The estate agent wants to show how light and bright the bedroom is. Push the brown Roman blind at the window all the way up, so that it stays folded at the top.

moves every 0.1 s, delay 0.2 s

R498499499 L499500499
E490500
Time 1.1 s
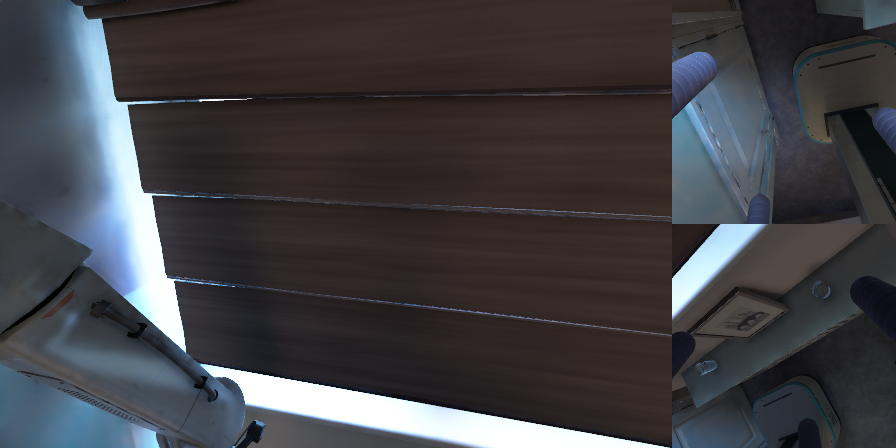C515 R692590263496585553600506499116e641599175 L458647317500600500598500479116e440500269 E512515

R499498499 E466498
E433496
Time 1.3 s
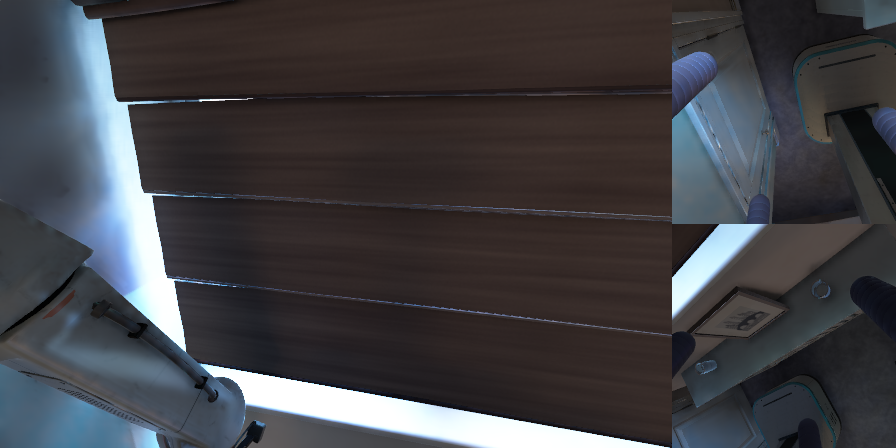C515 R691591267495585553600506501116e642599178 L456648316500600499598500481116e439500268 E511515

E402495
E382494
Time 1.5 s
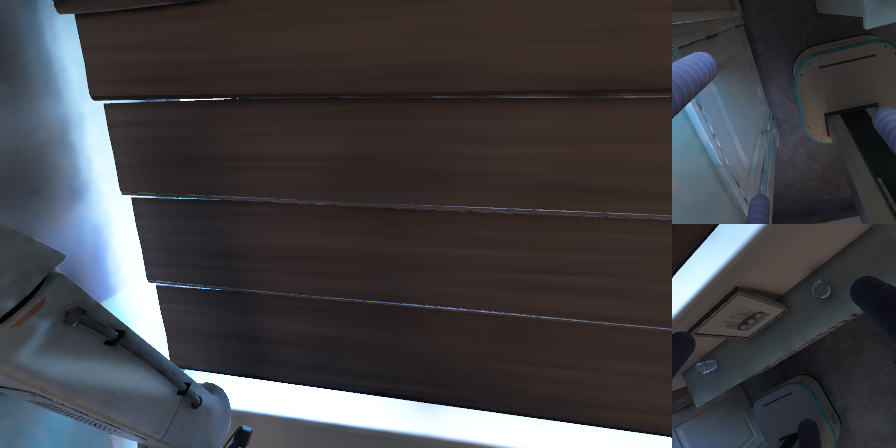C515 R686591286489585552599506511116e646599193 L447648311500600499600500491116e435500262 E505515

L499499499 E377494
E389494
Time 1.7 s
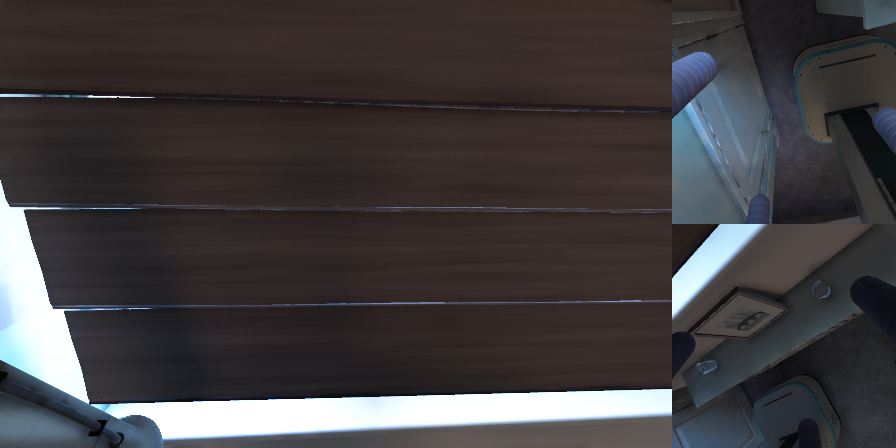C514 R658591341474585546591506542116e650599240 L423648290500600499597500523116e428500239 E486514

E416496
hold
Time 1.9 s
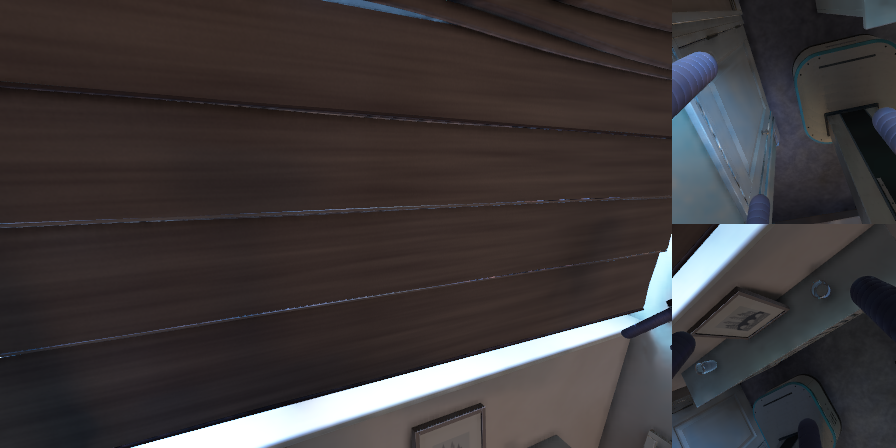C514 R633591370465585540581506558116e644599269 L413648274500600499591500541116e427500225 E475513

hold
hold
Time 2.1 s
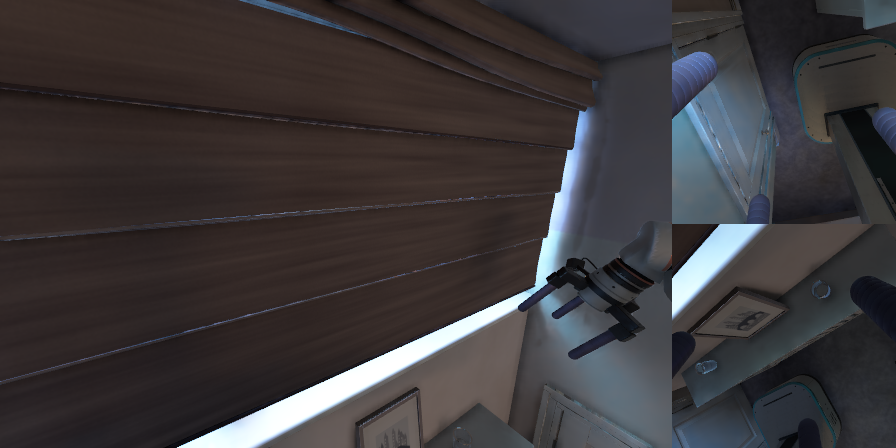C513 R609591388459585535571506570116e636600290 L406648260500600499584500555116e428501214 E467513

hold
hold
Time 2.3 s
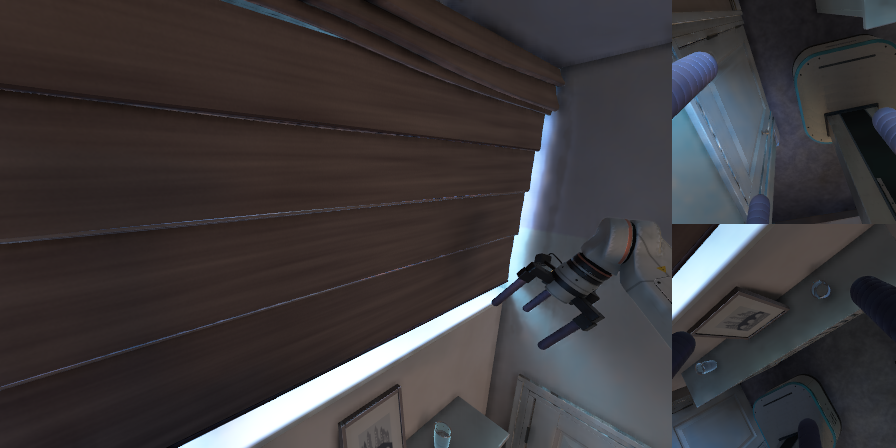C513 R607591390459585534570506571116e635600292 L406648258500600499583500556116e428501213 E466513

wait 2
R492498503502500502460
R483497508505500504460
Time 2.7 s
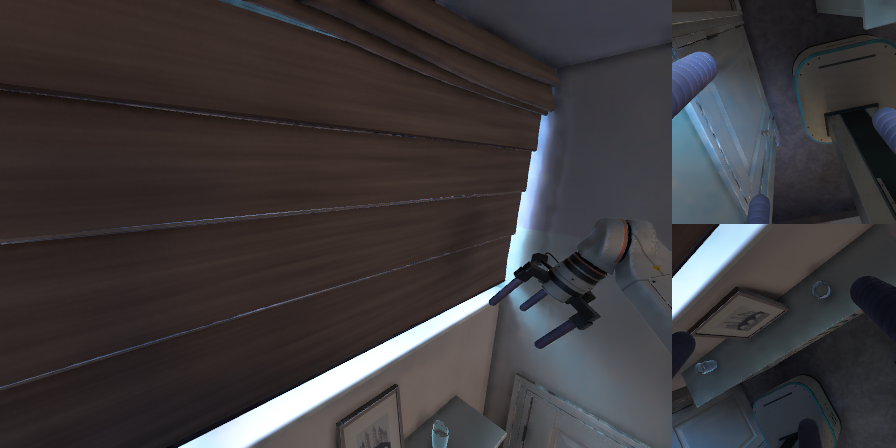C513 R607591390458584534570506571116e635600292 L406648258500600499583500556116e428501213 E466513

R473498513507501507460
R466499517509501509460
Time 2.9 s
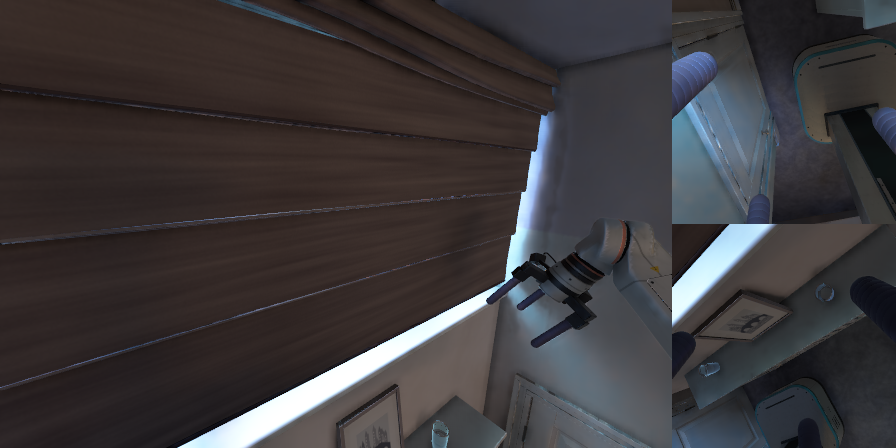C513 R602591393455581538570505571083e634601293 L406648258500600499583500556116e428501213 E466513

R461500518511501511460
R458503517512501513460
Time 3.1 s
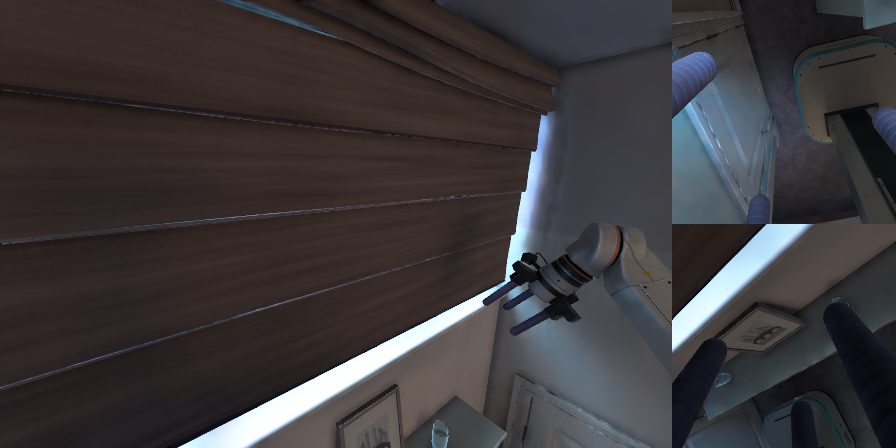C513 R594591397450575544570505571045e633606294 L406648258500600499583500556116e428501213 E466513

R459506515512501513466
R461509512513501513500
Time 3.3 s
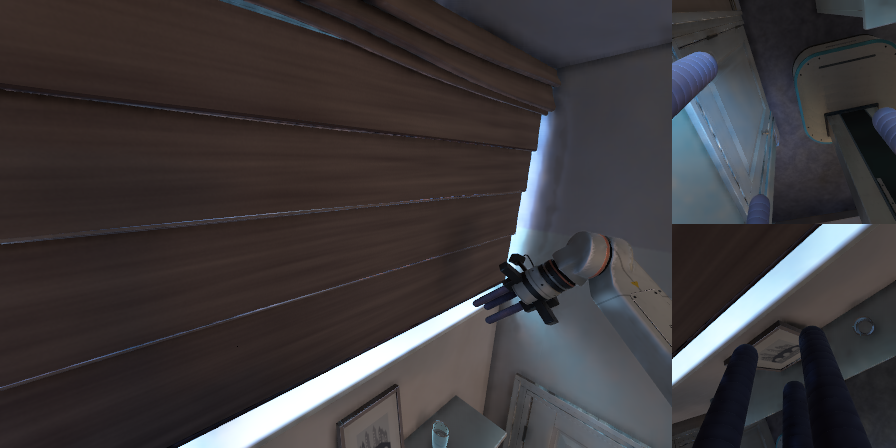C513 R585592401444565550570506571010e632611294 L406648258500600499583500556116e428501213 E466513

R463513508513501513500
R464517504513501514500
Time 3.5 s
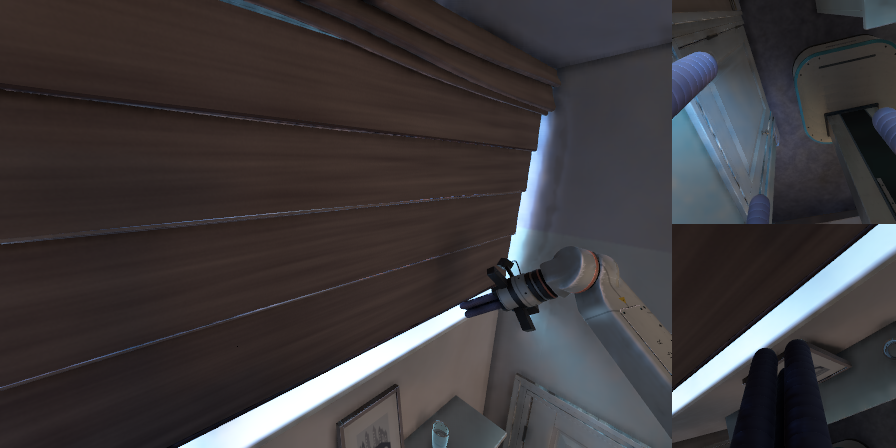C513 R578594404440558555570505571008e631619293 L406648258500600499583500556116e428500213 E466513

R466521500513501514500
R468523497513501513500e480548477
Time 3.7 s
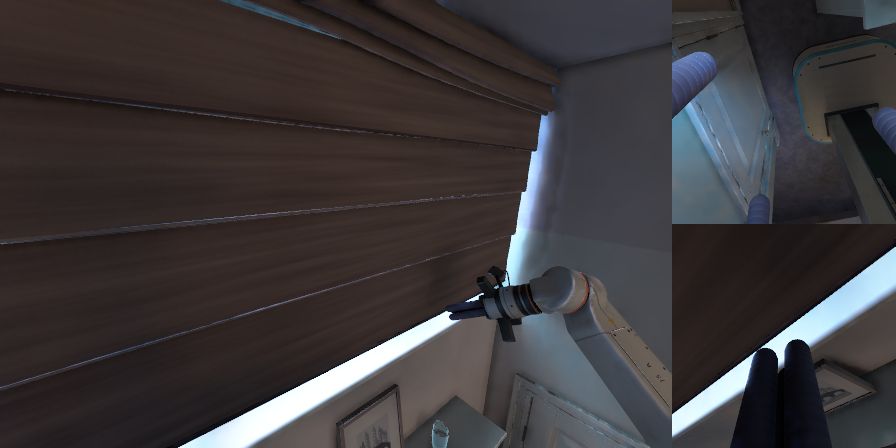C513 R568599405434543562570506571008e628628290 L406648258500600499583500556116e428500213 E466513

R470527494512501513500e483540469
R472530490512501513500e487530462
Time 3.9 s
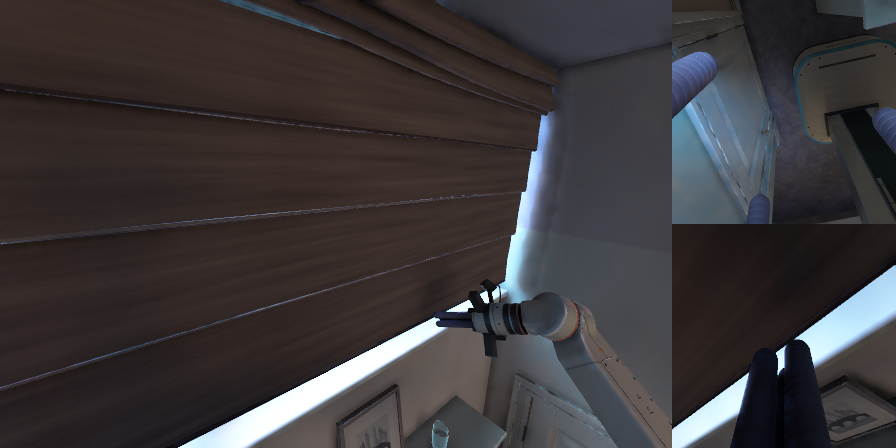C513 R563603405432533565570506571008e623639285 L406648258500600499583500556116e428500213 E466513

R477530488511501512500e489524461
R482527487510501510500e488521466
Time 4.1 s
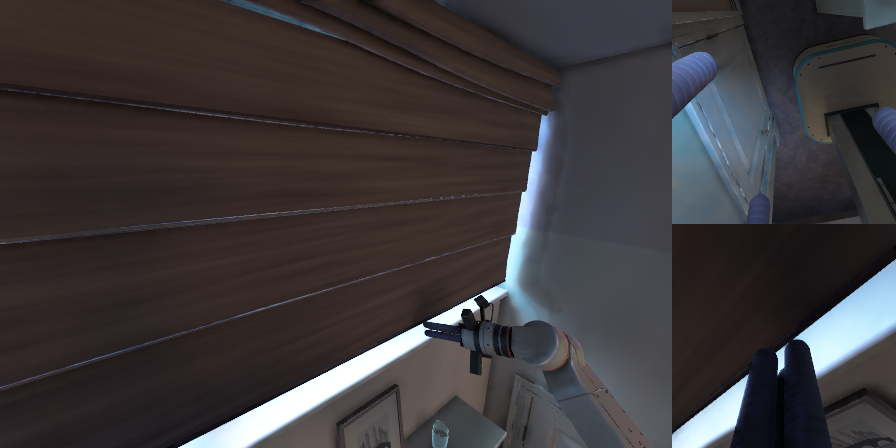C513 R556612403429518569570507571008e621646277 L406648258500600499583500556116e428501213 E466513

R487522488508501508500e490515473
R491517491506500506500e493509481
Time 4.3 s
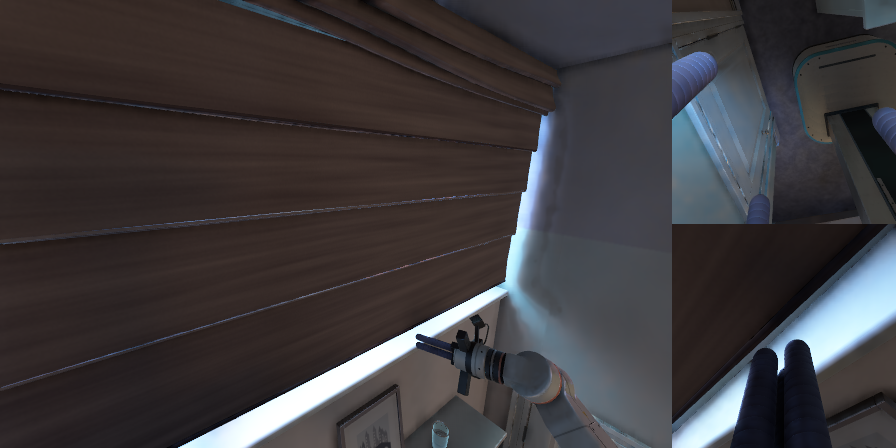C513 R552618401429507570571507571008e618650269 L406648258500600499583500556116e428500213 E466513

R494512493504500504500e496504488
R496507495502500502500e499501492
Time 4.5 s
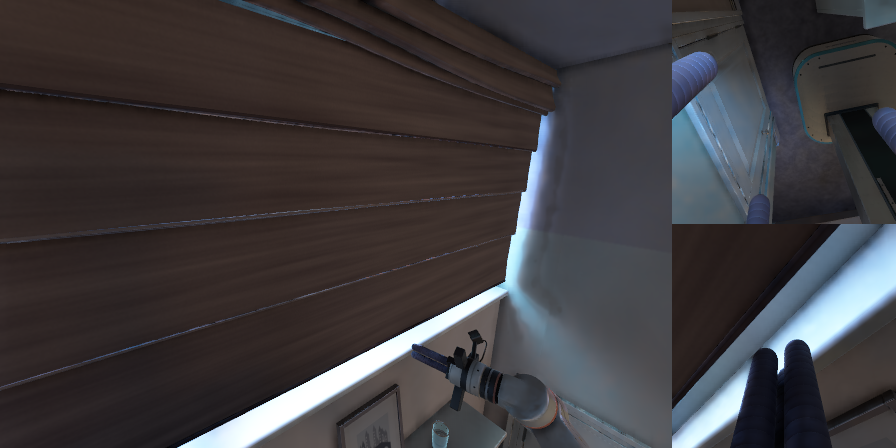C513 R550621399429502570570507571008e616652265 L406648258500600499583500556116e428501213 E466513

R498503496e501499497
Re501499500
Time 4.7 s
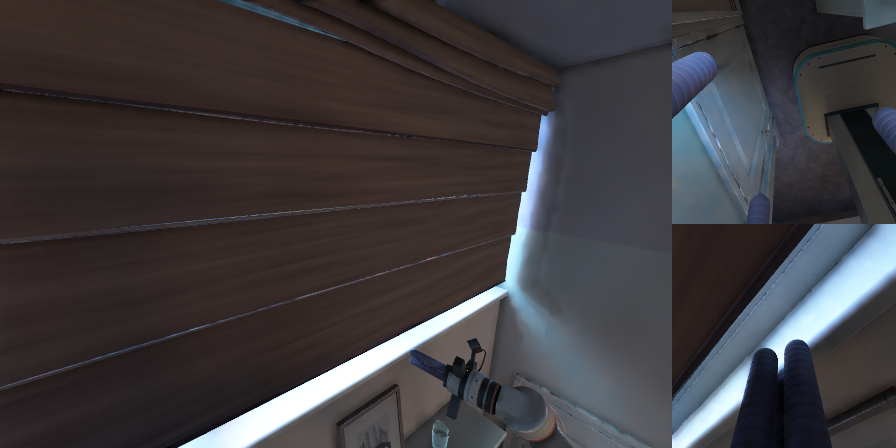C513 R550623399429500571570507571008e616653263 L406648258500600499583500556116e428501213 E466513

hold
hold
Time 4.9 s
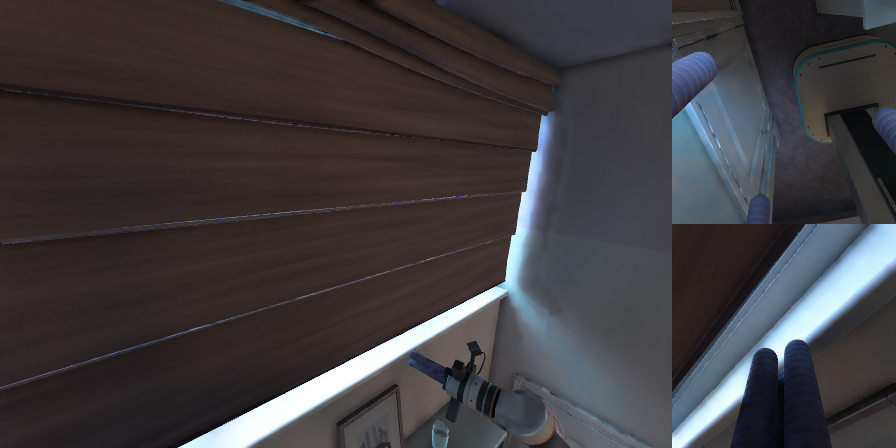C513 R550623398429500570570507571008e616653262 L406648258500600499583500556116e428501213 E466513

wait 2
R500498498
R500497497
hold
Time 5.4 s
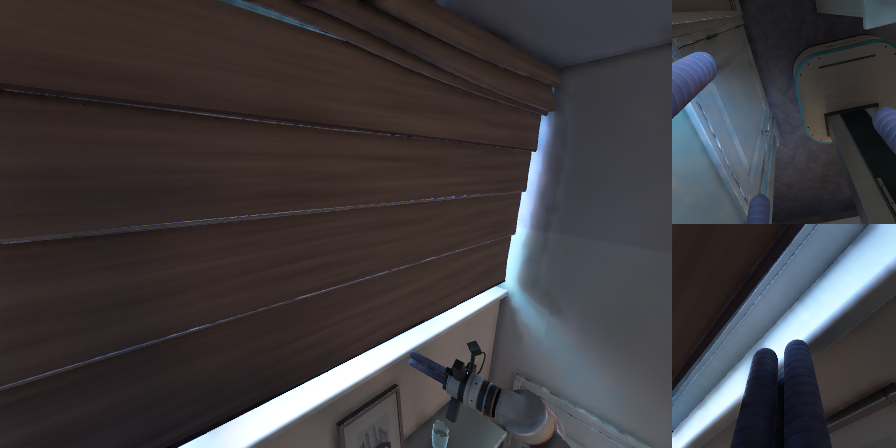C513 R550623398429500570570507571008e616652262 L406648258500600499583500556116e428501213 E466513

hold
hold
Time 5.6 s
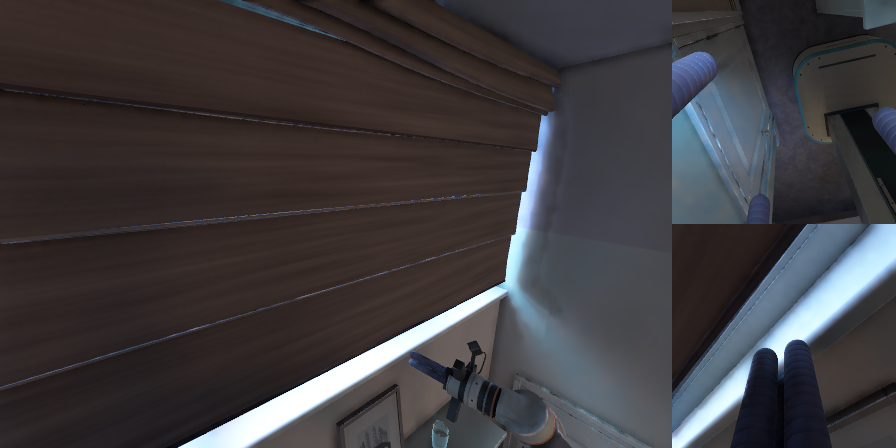C513 R550623398429500570570507571007e616652262 L406648258500600499583500556116e428501213 E466513

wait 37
R493496504e508491508
R485494511e515482517
R479495517e519475525
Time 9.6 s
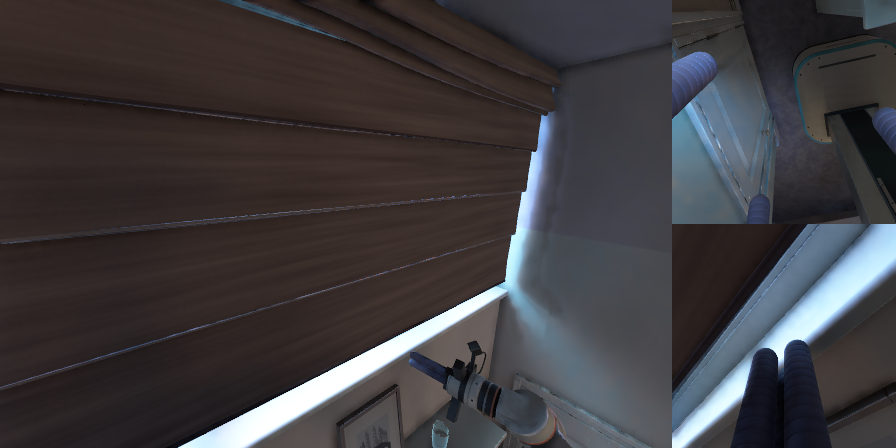C513 R548622399429500570570507571007e618651263 L406648258500600499583500556116e428501213 E466513

R476497521e515476531
R476498522e508482533
